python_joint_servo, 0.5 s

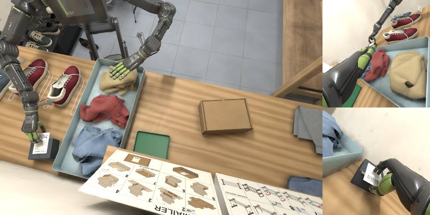R joints 63 40 -77 65 10 -31 74, 723 -311 85, 47 -4 -88, 87 -10 48, 45, tips 15 17 125, 24 77 125, 6 77 125, -10 40 66, -22 39 59. L joints 38 61 -32 104 108 -62 -46, 458 218 184, 11 -29 -95, -33 89 -31, 29, tips 56 -104 74, 27 -144 97, 4 -153 102, -18 -145 98, -40 -123 85. Torso joints 430. Base. Camera 1027 327 1078, -34 4 -94, 16 99 -1
right.servo_j([1.100, 0.702, -1.338, 1.142, 0.177, -0.546, 1.291])
right.gripper.move(0.045)
right.move_thumb(0.015, 0.017, 0.125)
right.move_index(0.024, 0.077, 0.125)
right.move_middle(0.006, 0.077, 0.125)
right.move_ring(-0.010, 0.040, 0.066)
right.move_little(-0.022, 0.039, 0.059)
left.servo_j([0.671, 1.072, -0.565, 1.819, 1.881, -1.087, -0.803])
left.gripper.move(0.029)
left.move_thumb(0.056, -0.104, 0.074)
left.move_index(0.027, -0.144, 0.097)
left.move_middle(0.004, -0.153, 0.102)
left.move_ring(-0.018, -0.145, 0.098)
left.move_little(-0.040, -0.123, 0.085)
torso.move(0.430)
base.move(0.000, 0.000, 0.000)

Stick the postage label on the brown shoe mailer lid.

right.servo_j([1.108, 0.685, -1.340, 1.105, 0.187, -0.529, 1.278])
right.gripper.move(0.043)
right.move_thumb(0.015, 0.019, 0.125)
right.move_index(0.024, 0.075, 0.125)
right.move_middle(0.006, 0.075, 0.125)
right.move_ring(-0.010, 0.040, 0.065)
right.move_little(-0.021, 0.038, 0.060)
left.move_little(-0.040, -0.123, 0.086)
